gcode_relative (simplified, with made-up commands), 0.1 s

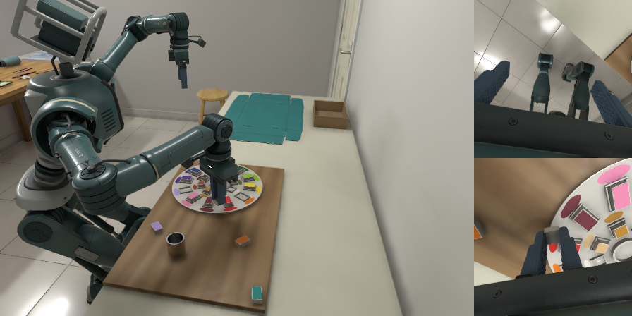R 422 -385 72, -1 0 -100, -42 91 0, 18. L 391 144 251, 0 0 -100, 0 -100 0, 110. Base. Camera 290 -1117 607, 21 85 -48, 97 -24 1

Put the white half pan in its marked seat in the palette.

T1 G91 G1 X10.5 Y18.4 Z-1.4 A0.1 B-0.1 C3.4 S14.3
